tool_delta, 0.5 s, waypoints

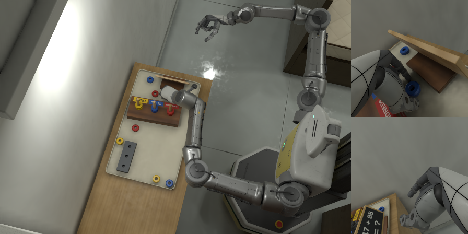R 167 1527 1043, -57 58 -59, -72 0 70, 27, tips 14 21 134, 16 81 136, 7 47 80, -11 44 71. L 19 1713 797, 11 98 16, 83 0 -56, 27, tips 14 -20 134, 16 -80 135, 7 -47 80, -11 -43 72. Camera 2517, 2 93 37, 100 -2 0

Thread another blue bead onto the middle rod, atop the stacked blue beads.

R500500500500500500499t500500500i500499500m500500500r500500500 L500500500500500500490t501494501i500509500m500500501r500500501
